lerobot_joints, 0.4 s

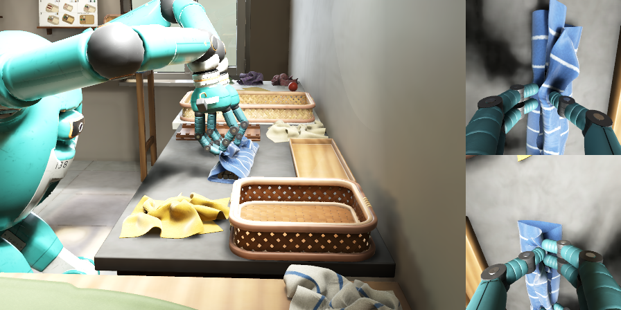R joints 128 61 -82 107 94 -84 -99, 530 -103 74, 18 -1 -98, -98 13 -18, 0, tips 0 -6 142, 12 6 145, -12 7 145. L joints 147 50 -111 101 -77 63 67, 547 55 48, 21 0 -98, 97 -13 21, 13, tips 0 16 145, 12 -15 147, -12 -15 147. Torso joints 329. Base. Camera 609 -1269 391, -4 96 -27, 100 4 0
{"right_j1.pos": 128.4, "right_j2.pos": 61.0, "right_j3.pos": -82.5, "right_j4.pos": 106.8, "right_j5.pos": 94.3, "right_j6.pos": -84.2, "right_j7.pos": -98.6, "right_grip.pos": 0, "right_thumb_x.pos": 0.0, "right_thumb_y.pos": -5.8, "right_thumb_z.pos": 142.3, "right_index_x.pos": 11.5, "right_index_y.pos": 6.2, "right_index_z.pos": 144.5, "right_middle_x.pos": -11.5, "right_middle_y.pos": 6.7, "right_middle_z.pos": 145.0, "left_j1.pos": 146.5, "left_j2.pos": 50.1, "left_j3.pos": -110.5, "left_j4.pos": 101.0, "left_j5.pos": -76.5, "left_j6.pos": 63.2, "left_j7.pos": 67.4, "left_grip.pos": 11, "left_thumb_x.pos": 0.0, "left_thumb_y.pos": 16.1, "left_thumb_z.pos": 145.4, "left_index_x.pos": 11.5, "left_index_y.pos": -14.6, "left_index_z.pos": 146.7, "left_middle_x.pos": -11.5, "left_middle_y.pos": -14.5, "left_middle_z.pos": 146.7, "t1.pos": 328.6, "forward.pos": 0.0, "left.pos": 0.0, "turn_left.pos": 0.0}

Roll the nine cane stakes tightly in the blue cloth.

{"right_j1.pos": 128.4, "right_j2.pos": 61.0, "right_j3.pos": -82.5, "right_j4.pos": 106.8, "right_j5.pos": 94.3, "right_j6.pos": -84.2, "right_j7.pos": -98.6, "right_grip.pos": 0, "right_thumb_x.pos": 0.0, "right_thumb_y.pos": 4.2, "right_thumb_z.pos": 137.3, "right_index_x.pos": 11.5, "right_index_y.pos": -0.6, "right_index_z.pos": 141.1, "right_middle_x.pos": -11.5, "right_middle_y.pos": -2.0, "right_middle_z.pos": 141.5, "left_j1.pos": 146.8, "left_j2.pos": 50.4, "left_j3.pos": -109.1, "left_j4.pos": 99.0, "left_j5.pos": -73.3, "left_j6.pos": 65.7, "left_j7.pos": 64.4, "left_grip.pos": 20, "left_thumb_x.pos": 0.0, "left_thumb_y.pos": 21.9, "left_thumb_z.pos": 145.5, "left_index_x.pos": 11.5, "left_index_y.pos": -21.3, "left_index_z.pos": 146.4, "left_middle_x.pos": -11.5, "left_middle_y.pos": -21.3, "left_middle_z.pos": 146.5, "t1.pos": 328.6, "forward.pos": 0.0, "left.pos": 0.1, "turn_left.pos": 0.0}
